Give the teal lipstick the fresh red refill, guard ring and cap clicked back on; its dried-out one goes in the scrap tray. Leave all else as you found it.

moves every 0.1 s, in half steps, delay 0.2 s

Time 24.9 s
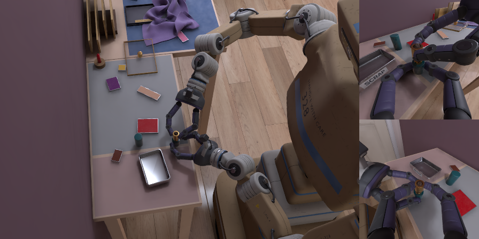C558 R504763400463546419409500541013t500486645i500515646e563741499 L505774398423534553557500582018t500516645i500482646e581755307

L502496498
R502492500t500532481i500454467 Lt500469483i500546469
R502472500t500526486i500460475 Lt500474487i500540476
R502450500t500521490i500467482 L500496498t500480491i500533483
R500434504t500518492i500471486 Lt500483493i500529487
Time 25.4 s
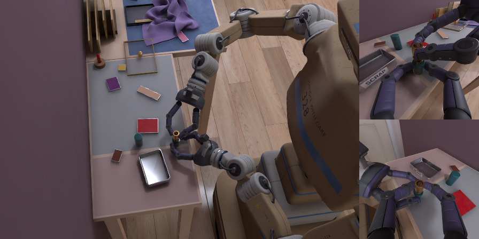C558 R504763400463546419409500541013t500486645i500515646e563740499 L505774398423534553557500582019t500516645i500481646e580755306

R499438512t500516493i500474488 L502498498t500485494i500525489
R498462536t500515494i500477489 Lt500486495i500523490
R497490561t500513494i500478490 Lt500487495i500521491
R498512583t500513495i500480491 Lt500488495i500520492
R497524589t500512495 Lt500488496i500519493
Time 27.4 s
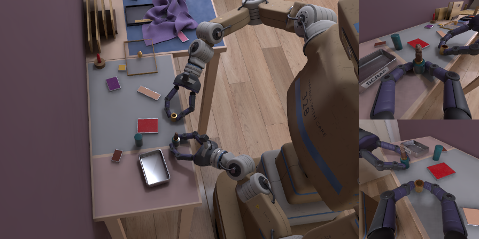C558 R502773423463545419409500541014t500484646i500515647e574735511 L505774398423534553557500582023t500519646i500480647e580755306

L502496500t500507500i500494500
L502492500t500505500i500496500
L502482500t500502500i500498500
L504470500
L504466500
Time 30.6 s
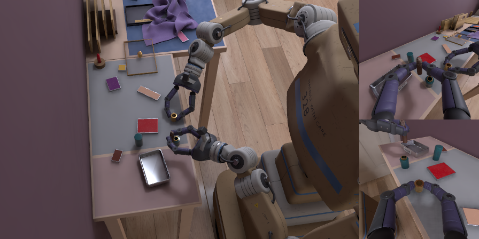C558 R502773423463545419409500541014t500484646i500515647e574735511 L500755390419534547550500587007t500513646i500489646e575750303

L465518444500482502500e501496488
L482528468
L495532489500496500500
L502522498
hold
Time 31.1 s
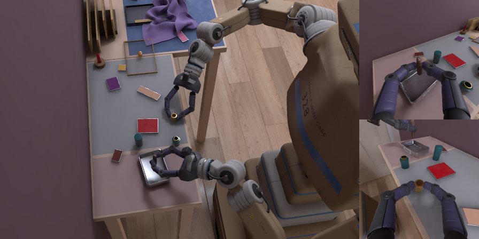C558 R502773423463545419409500541014t500484646i500515647e574735511 L489759374412534533535501594007t500513646i500489646e576749298

hold
hold
hold
L502514500
L502532500
L502534500
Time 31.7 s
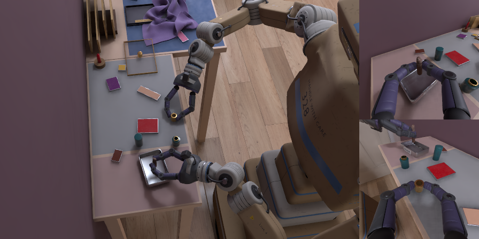C558 R502773423463545419409500541014t500484646i500515647e574735511 L489763374412534532535500594007t500513646i500489646e577750298

L504524498
L504512498
hold
hold
hold
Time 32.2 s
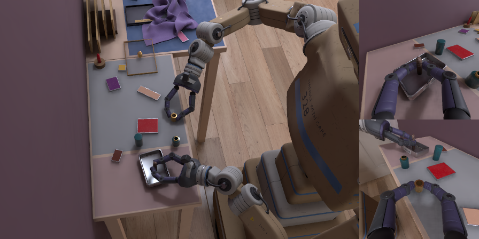C558 R502773423463545419409500541014t500484646i500515647e574735511 L489770374412534532535500594007t500513646i500489646e579752299

L502496500t500495498i500507497e494494497
L502494500t500499500i500501500
Lt500502500i500498500
L506496497t500504500i500496500
L521490493t500511500i500489500
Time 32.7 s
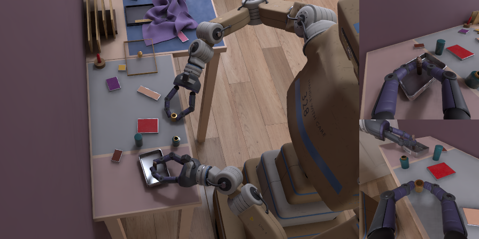C558 R502773423463545419409500541014t500484646i500515647e574735511 L489769374412534533535501594009t500513646i500488647e578751299

L542484495502504500500t500516500i500484500
L557484521502512500500t500511500i500487500
L562488549500518500500i500493500e506504499
L567488573500524500500e499504510
L565488575500526500500e500504514
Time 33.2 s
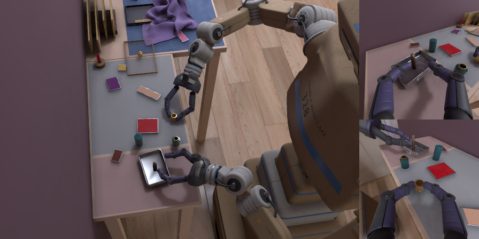C558 R502773423463546419409500541014t500484646i500515647e574735511 L498767377414534538540500592039t500528646i500473647e581752296

L556492564500522500500e500504514
L540494546500516500500
L523496523500510500500
L509496507
hold
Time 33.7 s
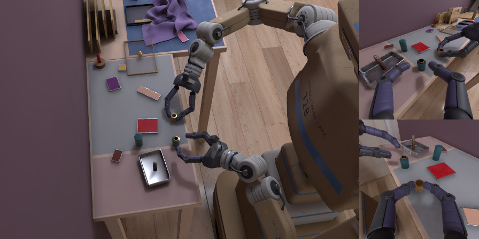C558 R502773423463545419409500541014t500484646i500515647e574735511 L511765393422534552556500583040t500528646i500472647e581754300

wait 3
L502498498
hold
hold
L495508505
L485520510
L480526515
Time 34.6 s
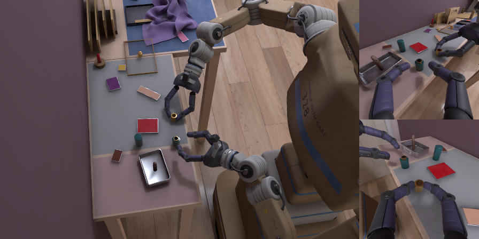C558 R502773423463545419409500541014t500484646i500515647e574735511 L511765393423534553557500583040t500528646i500472647e581754300

L480524515
L481522512
L485518510
L493510505
hold
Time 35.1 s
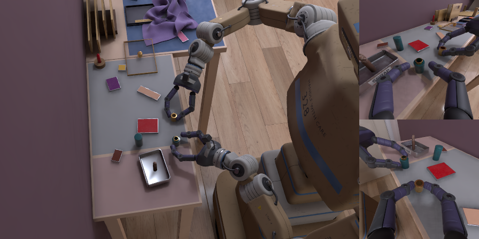C558 R502773423463545419409500541014t500484646i500515647e574735511 L506772397422534553556500583040t500528646i500472647e580754305

hold
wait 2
L504498498t500495500i500505500
hold
L504498500t500495500i500505500
Lt500495500i500505500
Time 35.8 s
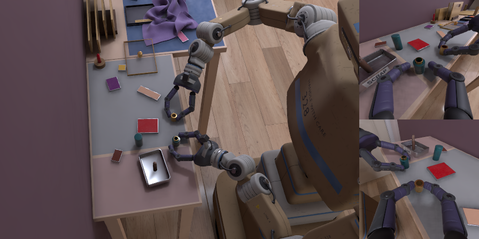C558 R502773423463545419409500541014t500484646i500515647e574735511 L505774398423534553556500583036t500526646i500474647e580755306

Lt500495500i500505500
Lt500495500i500505500
Lt500495500i500505500
Lt500498499i500504498
L502498498t500494497i500511496
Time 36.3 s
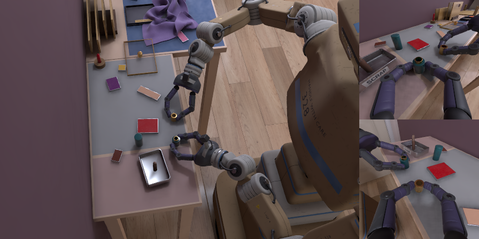C558 R502773423463545419409500541014t500484646i500515647e574735511 L505774398423534553556500583023t500520646i500480647e580755306

L500500500t500490495i500517493
hold
hold
Lt500490497
hold
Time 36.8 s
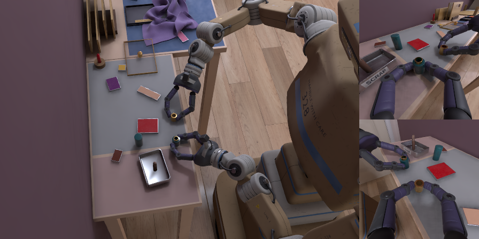C558 R502773423463545419409500541016t500484646i500516647e574735511 L505774398422534553556500583021t500518645i500481646e580755306

Rt500509497i500488495
R502498498500500500500t500503499i500496499
R502496498t500499500i500501500
Rt500497500i500503500
R502494502t500495500i500505500
R510478513t500494500i500506500
R513462529500502500500t500496500i500504500
R503462538500508500500
R485470540500516500500
R463480543500526500500
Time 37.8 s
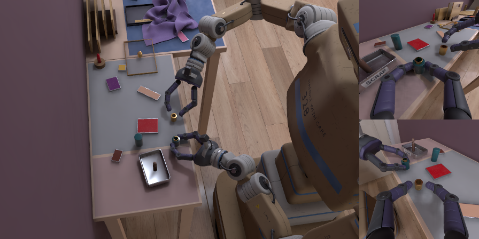C558 R504769427462546419409500543028t500477646i500522647e576732514 L505774398422534553557500583021t500518645i500481646e580755306

R447484547500534500500
R443490549500536500500
R439490550500538500500
R439488548500538502500
R439488548500540502500
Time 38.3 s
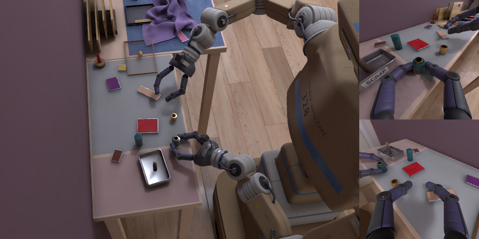C558 R491765440443546432424500565029t500477646i500522647e579728517 L505774398422534553557500583021t500518645i500481646e580755306

R439488550500540500500
R439488548500538500500
R439488548500538502500
R441488547500538502500
R439488548502540500500e469514476
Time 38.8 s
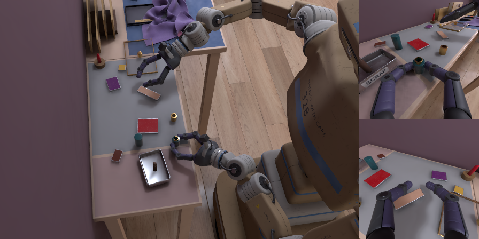C558 R474763454423545455450501587029t500477646i500522647e576731515 L505774398422534553556500583021t500518645i500481646e580755306

R439490546502538500500e464512472
R439488546500538500500
R439486548500540500500e462524454
R443488545502538500500e462528448
R443490543502536502500
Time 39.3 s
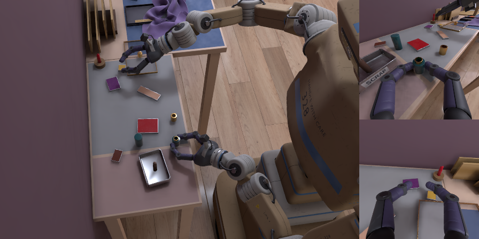C558 R457761468412545484483501599029t500477646i500522647e569735508 L505774398422534553556500583021t500518645i500481646e580755306

R454492534500528502500
R467490524500522500500
R485492510
hold
R502496500
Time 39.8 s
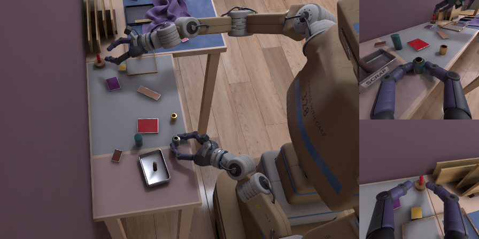C558 R444759478411546507509501600029t500477646i500522647e560739497 L505774398422534553556500583021t500518645i500481646e580755306

hold
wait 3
R492510503
R481524506500502502500
R472530505
R472530503
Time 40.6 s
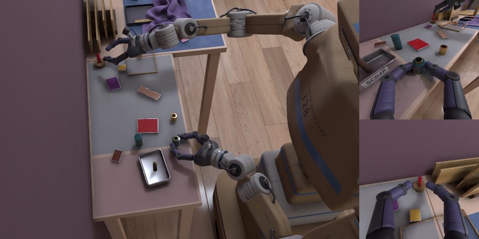C558 R442761479411546508509500600029t500477646i500522647e559739496 L505774398422534553556500583021t500518645i500481646e580755306

R472526503
R476520503
R486510500
hold
R502496500
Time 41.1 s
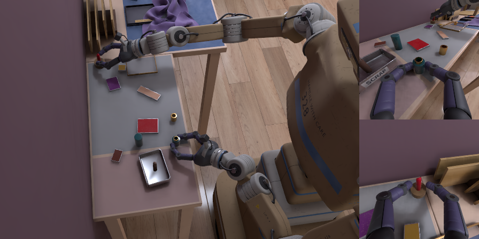C558 R435769480411545508510500600029t500477646i500522647e554739490 L505774398422534553556500583021t500518645i500481646e580755306

hold
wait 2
Rt500506500i500494500
R502496498
R502496496i500494500
Rt500506500i500494500
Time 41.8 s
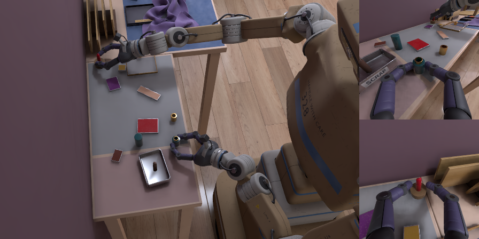C558 R434769480411545509510500600027t500478646i500521647e553739489 L505774398422534553557500583021t500518645i500481646e580755306

Rt500505500i500494500
Rt500505500i500494500
Rt500506500i500494500
Rt500503499i500495498
Rt500506497i500490495
